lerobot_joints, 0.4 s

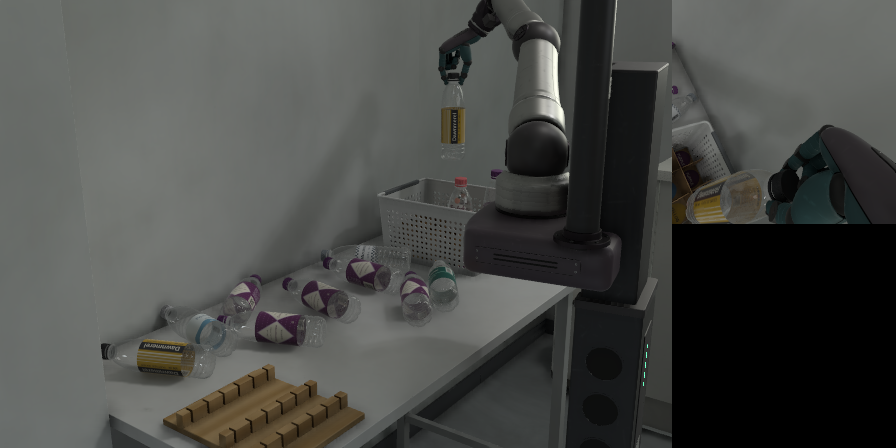R joints 73 61 44 18 -4 89 -76, 434 -566 1208, 6 -12 -99, 95 30 2, 10, tips 15 29 125, 15 63 126, 7 44 68, -10 41 61, -21 40 55. Torso joints 736. Base. Camera -303 1418 1453, 46 -84 -29, -88 -48 -2
{"j1.pos": 73.2, "j2.pos": 61.0, "j3.pos": 44.2, "j4.pos": 18.1, "j5.pos": -3.8, "j6.pos": 88.6, "j7.pos": -75.6, "grip.pos": 10, "thumb_x.pos": 14.6, "thumb_y.pos": 28.7, "thumb_z.pos": 124.7, "index_x.pos": 15.1, "index_y.pos": 63.4, "index_z.pos": 125.8, "middle_x.pos": 6.7, "middle_y.pos": 43.6, "middle_z.pos": 68.2, "ring_x.pos": -10.4, "ring_y.pos": 40.8, "ring_z.pos": 61.0, "little_x.pos": -21.3, "little_y.pos": 40.2, "little_z.pos": 54.8, "t1.pos": 736.2, "forward.pos": 0.0, "left.pos": 0.0, "turn_left.pos": 0.0}

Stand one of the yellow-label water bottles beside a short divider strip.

{"j1.pos": 75.9, "j2.pos": 59.5, "j3.pos": 44.8, "j4.pos": 25.0, "j5.pos": -3.1, "j6.pos": 83.5, "j7.pos": -76.7, "grip.pos": 0, "thumb_x.pos": 15.1, "thumb_y.pos": 33.6, "thumb_z.pos": 123.5, "index_x.pos": 15.6, "index_y.pos": 58.5, "index_z.pos": 124.5, "middle_x.pos": 6.6, "middle_y.pos": 43.5, "middle_z.pos": 68.0, "ring_x.pos": -10.0, "ring_y.pos": 40.9, "ring_z.pos": 61.4, "little_x.pos": -21.1, "little_y.pos": 40.2, "little_z.pos": 55.0, "t1.pos": 736.2, "forward.pos": 0.0, "left.pos": 0.0, "turn_left.pos": 0.0}
